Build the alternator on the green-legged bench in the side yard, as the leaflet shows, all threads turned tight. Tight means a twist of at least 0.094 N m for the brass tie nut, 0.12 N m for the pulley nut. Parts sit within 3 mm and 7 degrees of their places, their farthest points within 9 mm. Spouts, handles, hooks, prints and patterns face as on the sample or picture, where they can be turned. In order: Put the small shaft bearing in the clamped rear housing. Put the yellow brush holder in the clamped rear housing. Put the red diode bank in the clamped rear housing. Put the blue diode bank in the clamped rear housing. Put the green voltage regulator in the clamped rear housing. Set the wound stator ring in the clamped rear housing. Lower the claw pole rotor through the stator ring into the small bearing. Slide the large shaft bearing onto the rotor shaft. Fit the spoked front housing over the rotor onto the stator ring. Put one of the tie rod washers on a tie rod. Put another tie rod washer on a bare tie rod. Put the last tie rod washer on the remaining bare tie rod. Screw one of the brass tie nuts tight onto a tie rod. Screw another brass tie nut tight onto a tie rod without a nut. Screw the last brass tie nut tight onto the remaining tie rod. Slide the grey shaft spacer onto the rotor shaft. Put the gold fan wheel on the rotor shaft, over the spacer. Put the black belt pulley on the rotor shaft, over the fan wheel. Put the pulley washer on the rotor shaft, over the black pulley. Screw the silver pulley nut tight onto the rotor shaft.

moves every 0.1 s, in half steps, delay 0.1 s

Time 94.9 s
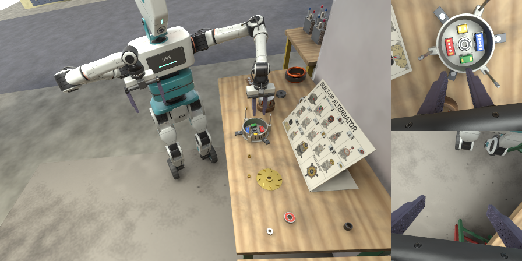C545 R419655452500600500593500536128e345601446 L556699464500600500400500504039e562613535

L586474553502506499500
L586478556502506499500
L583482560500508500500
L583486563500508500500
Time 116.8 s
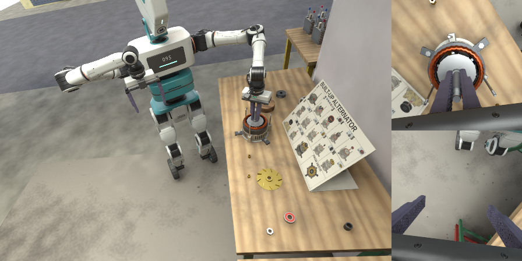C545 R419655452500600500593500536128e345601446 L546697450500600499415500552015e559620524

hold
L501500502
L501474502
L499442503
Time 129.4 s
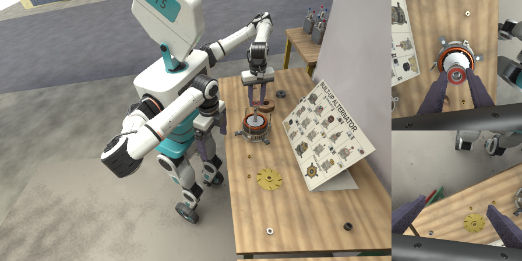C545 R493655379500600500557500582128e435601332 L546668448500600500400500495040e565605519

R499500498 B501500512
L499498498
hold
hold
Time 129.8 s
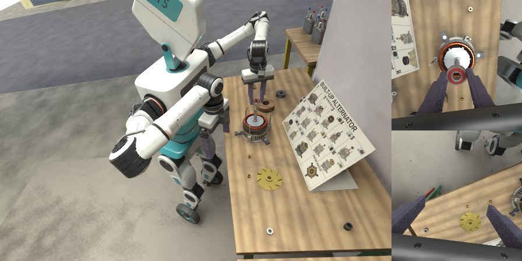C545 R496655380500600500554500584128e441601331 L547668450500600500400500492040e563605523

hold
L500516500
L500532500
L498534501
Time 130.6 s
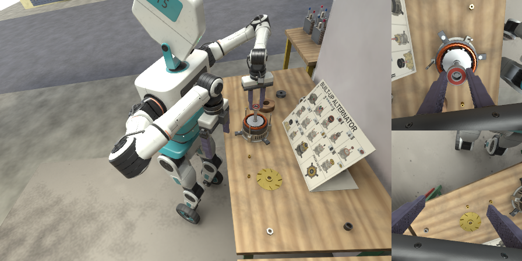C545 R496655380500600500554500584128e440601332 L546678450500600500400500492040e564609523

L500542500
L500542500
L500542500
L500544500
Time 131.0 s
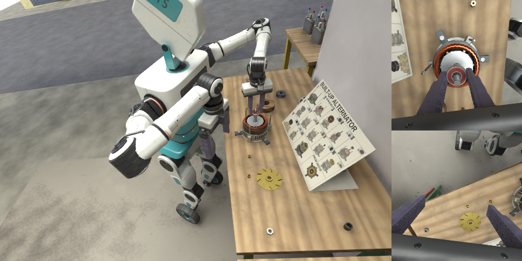C545 R496655380500600500554500584128e440601331 L546685450500600500400500492040e566613522

L500542500e503512498
L500534500
L499528503
L501536502
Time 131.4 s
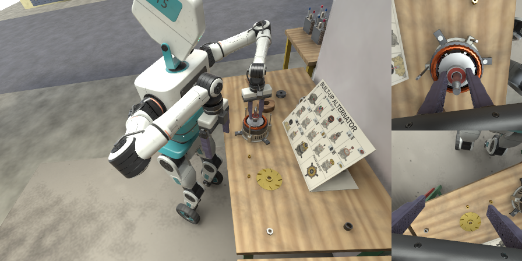C545 R496655380500600500554500584128e440601332 L546693450501600500400501492038e566615522

L501540502
L501540502
L501538502
hold
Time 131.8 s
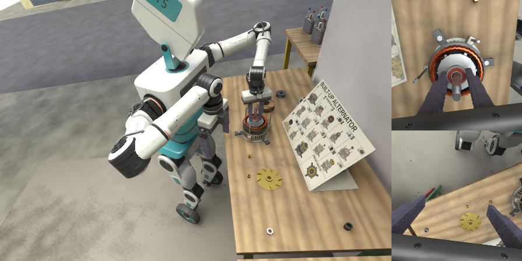C545 R496655380500600500554500584128e440601331 L546696450501600499400501492039e567617522

L499528503
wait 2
L501522502
L501514502
L501508502
L501502502
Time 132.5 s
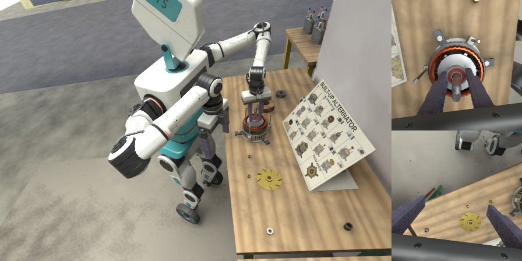C545 R496655380500600500554500584128e440601331 L546697450501600499400501492038e567618522

L499500503
hold
L500498500
hold
hold
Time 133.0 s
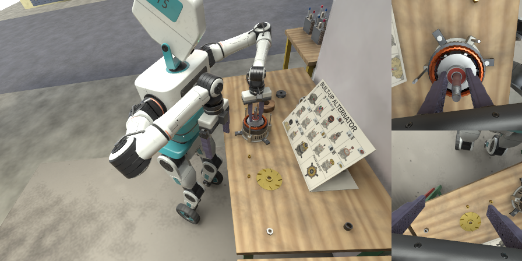C545 R496655380500600500554500584128e440601332 L547697450500600499400500492038e567618522

L501498502501500502510
hold
hold
L500500500
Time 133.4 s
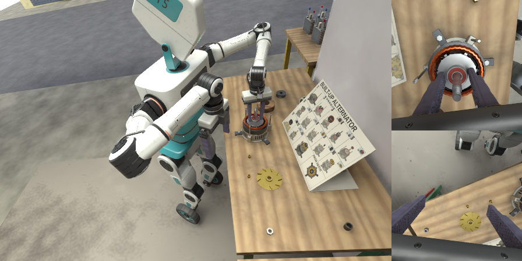C545 R496655380500600500554500584128e440601332 L547696450500600499400500492048e567618522

L499486498
L498458501
L500428500
L500408500e489456505
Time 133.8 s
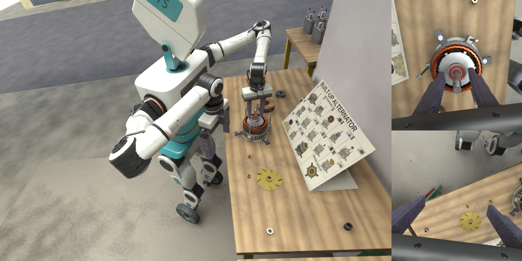C545 R496655380500600500554500584128e440601332 L546690450500600500400500492048e566616522

L507406503e487456506
L520418508e487468513
L545442520502498499500
L576468531502496499500
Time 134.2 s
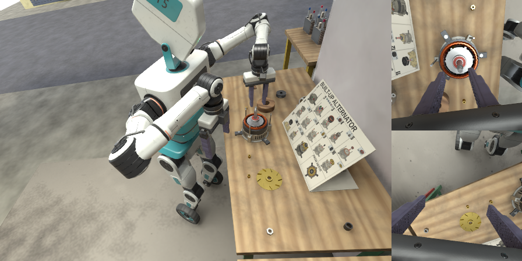C545 R496655380500600500554500584128e440601332 L548672451500600500400500492048e564607525

L596490539500496500522
L601508543
L599518544502498499500
L598524543502496499500
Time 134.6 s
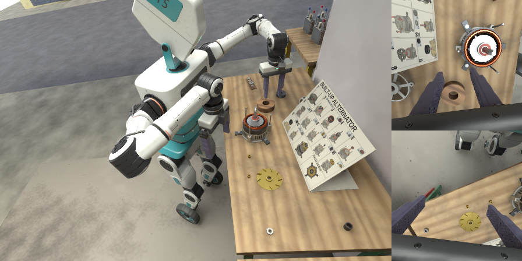C545 R496655380500600500554500584128e440601332 L567669459500600499401499490054e561611534

L599528540
L599532540501498497500e498510508
L597534541501496497500
L596536539
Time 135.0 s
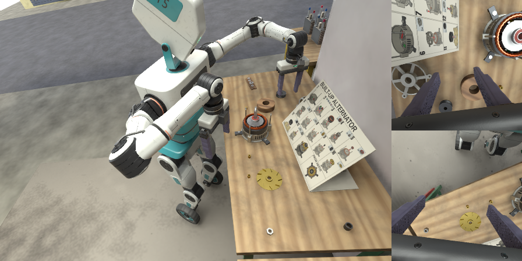C545 R496655380500600500554500584128e440601332 L592675469499600500401499487070e561615537

L595542538501498497500
L595546538501496497500
L592550537
L589556536501498497500
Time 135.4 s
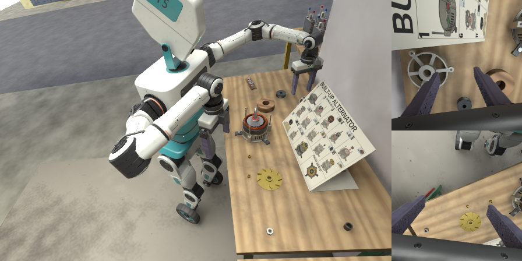C545 R496655380500600500554500584128e440601331 L610683477499600500401499485070e562618535

L584562533501498497500
L579568529501496497500
L563568523
L538560513501498497500
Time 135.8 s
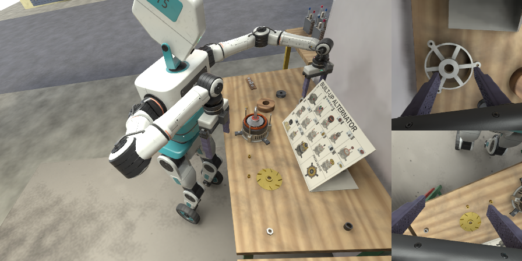C545 R496655380500600500554500584128e440601332 L628696485499600500402499482070e566624526

L517542503
L506518498
L502504499
hold
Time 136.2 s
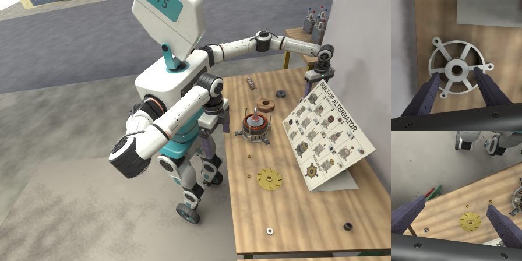C545 R496655380500600500554500584128e440601332 L633705487500600500402500481070e567628522

hold
L501514497
L499524496
L499522496
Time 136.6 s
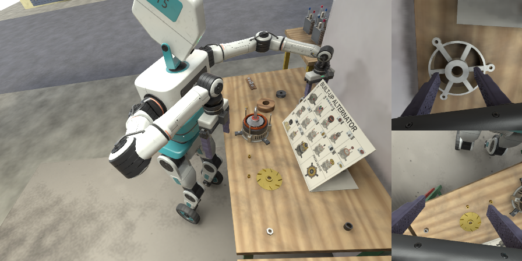C545 R496655380500600500554500584128e440601332 L633707487500600500402500481070e567629522

L499516498
L500516500
L500516500
L500512500
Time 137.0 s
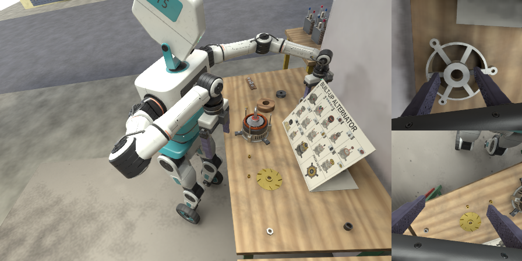C545 R496655380500600500554500584128e440601332 L633711486500600500402500481070e568631521

L500504500
hold
L500500500500500500460
L500500500500500500460
L500500500500500500460
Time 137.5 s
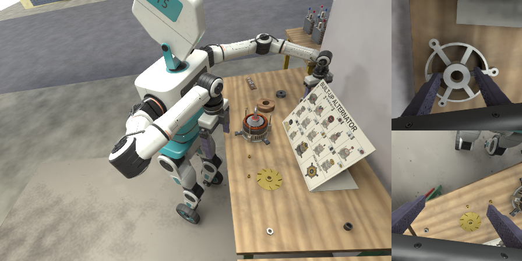C545 R496655380500600500554500584128e440601332 L633712486500600500402500481070e568631521

L500500500500500500460
L500500500500500500490
L500500500500500500490
L500500500500500500490
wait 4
L497474502500498500500
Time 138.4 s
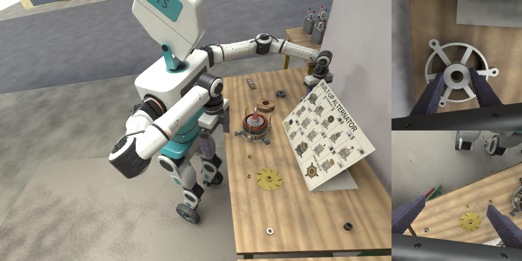C545 R496655380500600500554500584128e440601332 L633712486500600500402500482053e568631521

L489448505500494500500
L467430512498488501500e484462552
L442426522498484501500e475456574
L424428527498480501500e466466585
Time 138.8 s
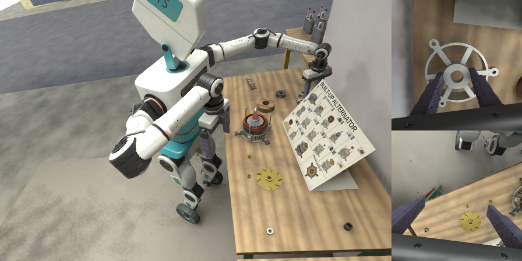C545 R496655380500600500554500584128e440601332 L628701488501600500403501475053e566627527

L414434526499478503500
L409438522501476502500
L406440517501476502500
L405442509499476503500
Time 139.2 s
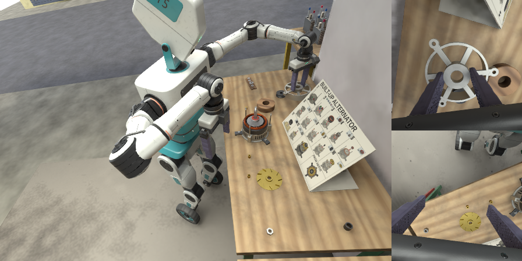C545 R496655380500600500554500584128e440601332 L612689493501600500408501461053e557621545

L403444502499476503500
L402444491498476501500
L403446481498476501500
L405448470501476502500
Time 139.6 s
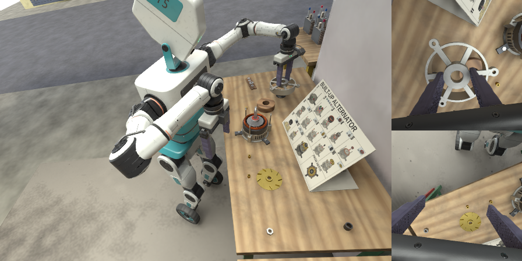C545 R496655380500600500554500584128e440601332 L589675493501600499418501443053e549622556

L408450460501478502500
L414454447499478503500e514472478
L418458435499476503500e523460466
L424462426499476503500
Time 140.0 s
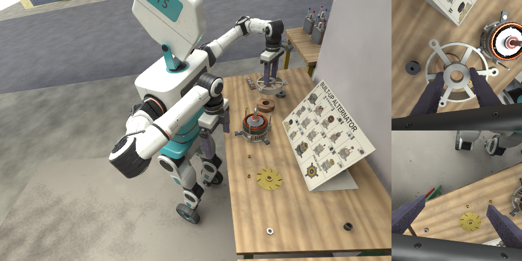C545 R496655380500600500554500584128e440601332 L569665484501600500429500429053e550618555

L428468418498476501500
L435474411498476501500
L442482406498478501500
L449498402498480501500e528454405
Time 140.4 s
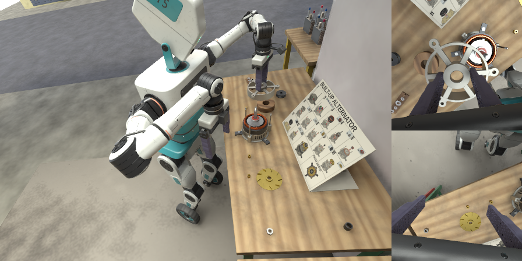C545 R496655380500600500554500584128e440601332 L554659466501600500444500417053e557608542

L459514410498482501500e521464409
L474540440498488501500e516490441
L488560472498494501500
L497562492498496501500
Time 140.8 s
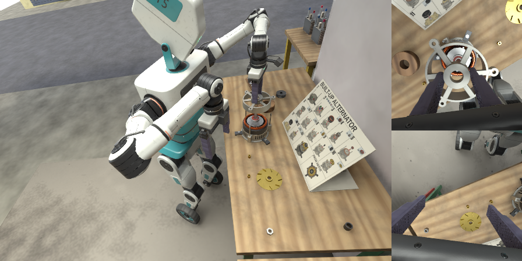C545 R496655380500600500554500584128e440601332 L547665450501600500453501412053e562602524

L499550498
L499528498
hold
L500498500
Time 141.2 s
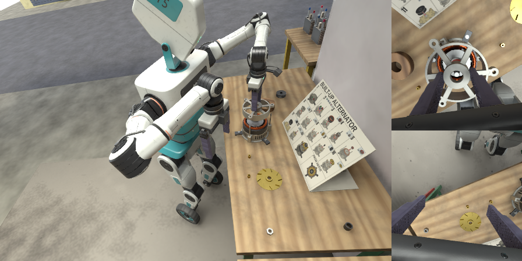C545 R496655380500600500554500584128e440601331 L547674450500600500455500411053e564606523

hold
L500498500
L501506502
L499514503
L499518503
L500520500
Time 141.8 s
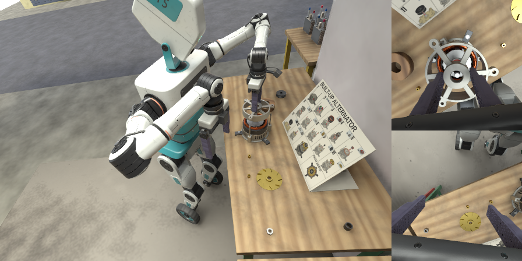C545 R496655380500600500554500584128e440601331 L547676450500600500454500411053e564607523

L500526500
L500534500
L500532500
L500526500
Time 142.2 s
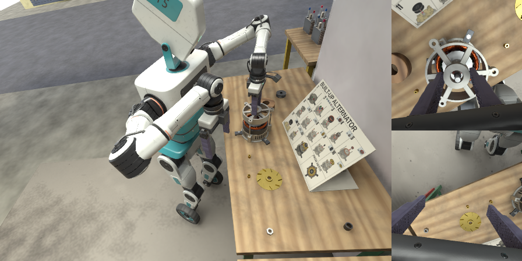C545 R496655380500600500554500584128e440601331 L547682450500600500454500411053e565610523

L498526501
L500530500
L500528500e502508492
L500524500e501502494
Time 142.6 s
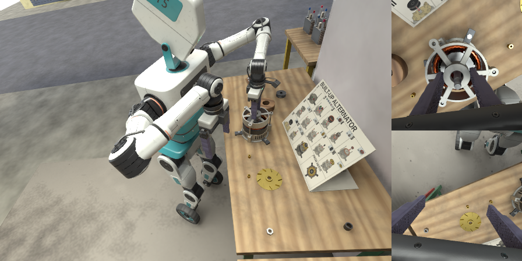C545 R496655380500600500554500584128e440601331 L547688450500600500454500411054e566613522

L500520500
L501522502
L501522502
L501528502
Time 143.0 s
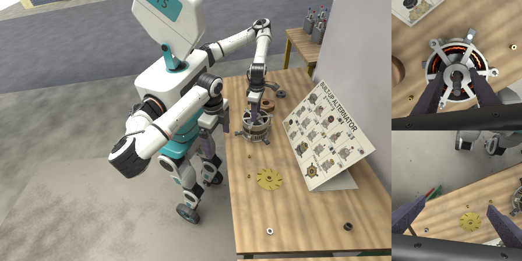C545 R496655380500600500554500584128e440601332 L547692450500600500455500411054e566613521

hold
L501530502501502502500
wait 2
L501520502
L501512502
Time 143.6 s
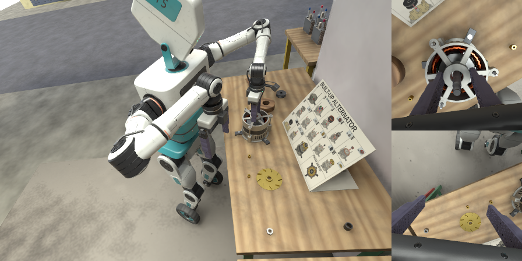C545 R496655380500600500554500584128e440601331 L547692450500600500455500411053e566614521

L501506502
L501500502
L501498502
L501496502
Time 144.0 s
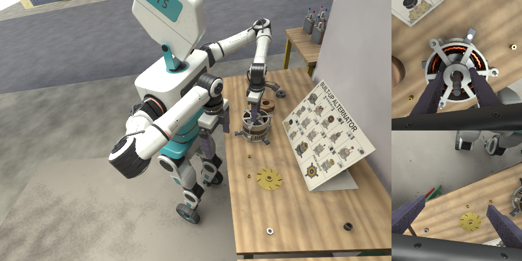C545 R496655380500600500554500584128e440601331 L547692450500600500455500411053e566614521

hold
hold
L501498502500500500510
L501498502500500500508
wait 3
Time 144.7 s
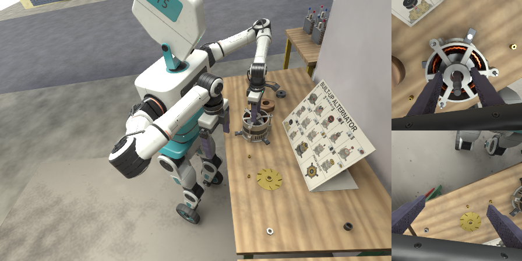C545 R496655380500600500554500584128e440601332 L547692450500600500454500411062e566614522

hold
L500484500
L500456500
L500428500
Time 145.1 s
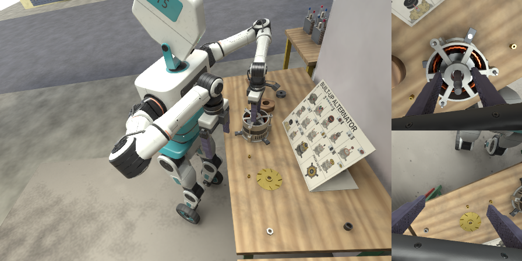C545 R496655380500600500554500584128e440601332 L547691450500600500454500411061e566613522

L500412500500502500500
L511418512500510500500
L529444533502520499500e485486539
L546476554503528501471e483506557
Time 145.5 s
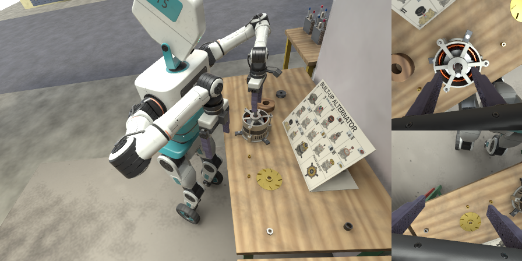C545 R496655380500600500554500584128e440601332 L548673451500600499451500413061e563607525

L557504568501534502500
L562524571500536500500
L562534571500538500500
L561538570502540499500
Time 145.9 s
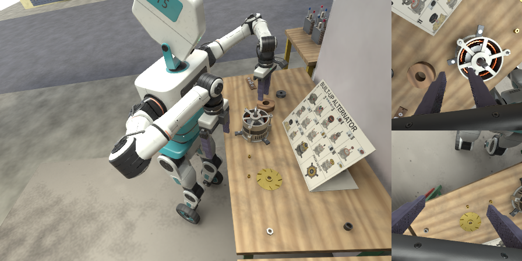C545 R496655380500600500554500584128e440601331 L558671463500600500434499425045e559612540

L561542570502538499500
L560544568502538499500
L559546566501540497500
L558550565499540498500
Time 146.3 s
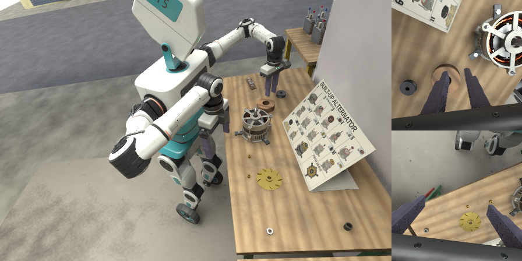C545 R496655380500600500554500584128e440601331 L573681480499600500413499450032e553621552

L556552566500538500500
L558552565502538499500
L557552563502540499500
L553556561501540497500
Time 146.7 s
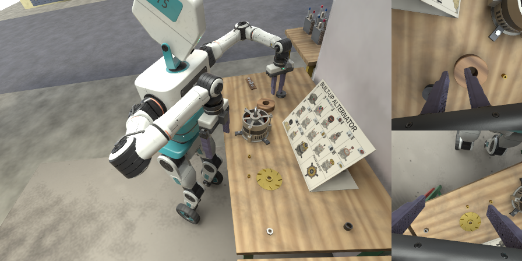C545 R496655380500600500554500584128e440601331 L586693495499600500403499477032e547626559

L551558558499538498500
L542552549500534500500
L529544533502532499500
L517530518501522497500
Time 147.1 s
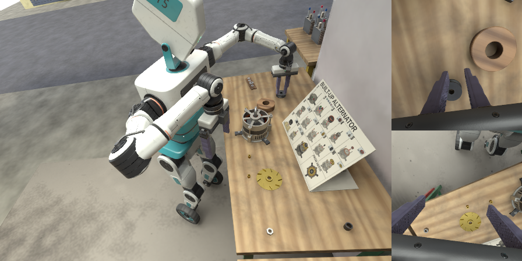C545 R496655380500600500554500584128e440601331 L596705507499600500400499505032e545628561

L506512506499510498500
hold
hold
hold
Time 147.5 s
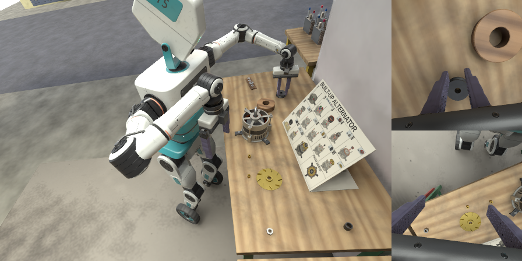C545 R496655380500600500554500584128e440601332 L599709510500600500401500516032e545629561

hold
B498500505
B491500518
L499500503 B482499535
R498498504 B474499550
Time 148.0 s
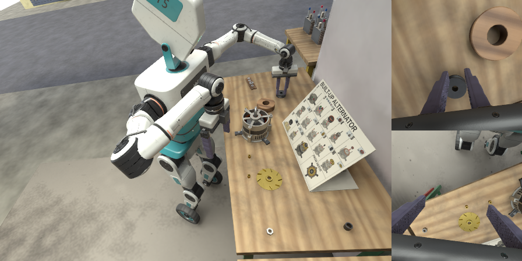C545 R497655382500600500552500585128e442601332 L596709513500600500401500514032e541629564

R498498504 B470499559
L498500501 B470499559
B474498552
B481499538
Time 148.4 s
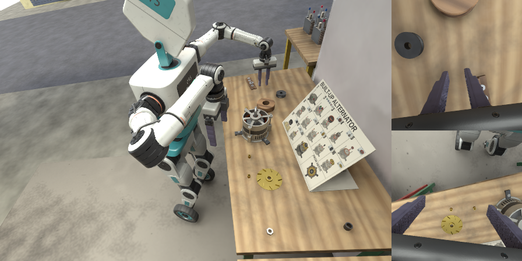C545 R498655397500600500537500593128e453601339 L574709544500600500400500497032e512629584

B491500520
L503500498
R503502498 L505502497
hold
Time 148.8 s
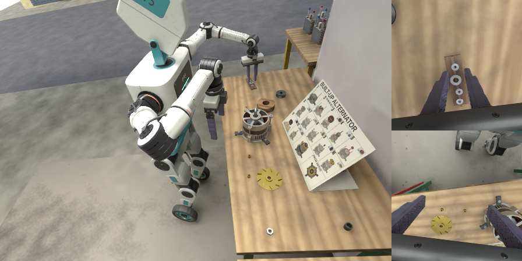C545 R498655404500600500530500595128e458601342 L562709556500600499401500489032e497629591

hold
hold
hold
hold
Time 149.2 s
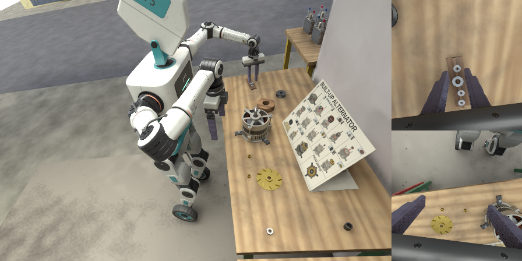C545 R499655404500600500530500595128e457601342 L564709555500600500401500490032e499629591

hold
L499524498
L498546497500502500500
L498544497
L499530498
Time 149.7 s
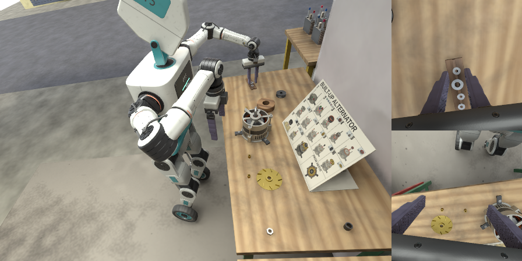C545 R498655404500600500530500595128e457601342 L563713555500600500401500490032e499629590

L500514500
hold
L500500500
L500500500500500500468
hold
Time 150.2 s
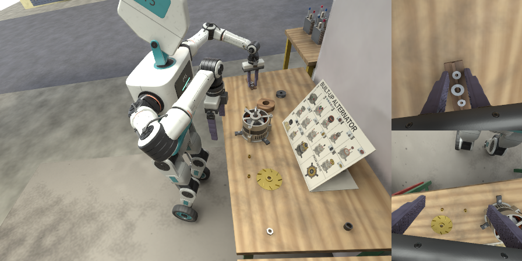C545 R498655404500600500530500595128e457601342 L563718555500600500400500490032e500630590

hold
hold
hold
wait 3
R498506475500510500500 L498476494
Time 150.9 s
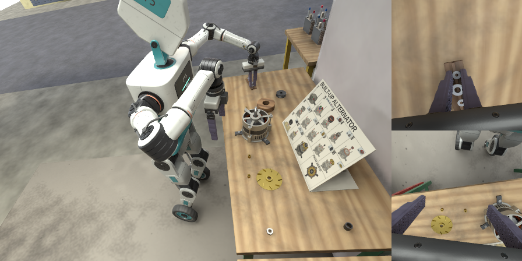C545 R498655404500600500530500595128e457601342 L563718555500600500400500490017e500630590

R493512447500522500500 L495454482
R490516420500526500500 L485448452
R490518406500528500500 L476450425
R490520403500530500500 L470454412
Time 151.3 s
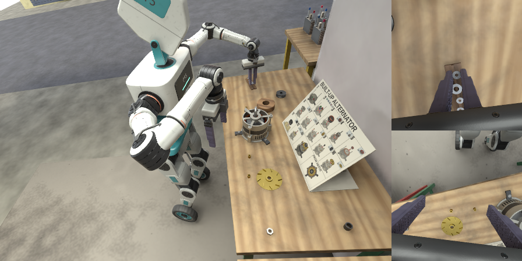C545 R497657393500600500542500591128e450606337 L562710549500600500400500490017e500629590

R490520406498528501500e432528478 L463458409
R492516423498526501500 L459462410
R494510448497524499500 L456464409e534482475
R497506473497516499500 L454468410
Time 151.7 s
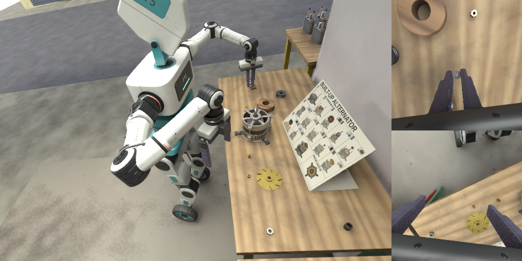C545 R495661375500600501559500581128e435613332 L555702532501600500400501490017e505628586

L454468410
R500500500500500500500 L453470409
L453470409
L455470407e552474441
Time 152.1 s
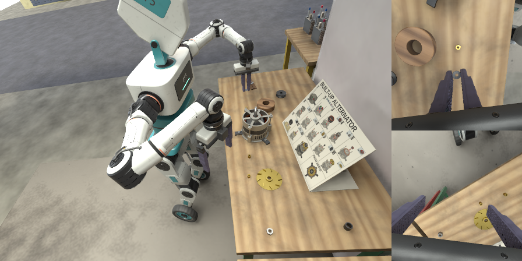C545 R495662370500600500566500575128e433614331 L545694512500600500400500490017e515624579

L457472406e553470431
L463474405
L466474402
L472476401
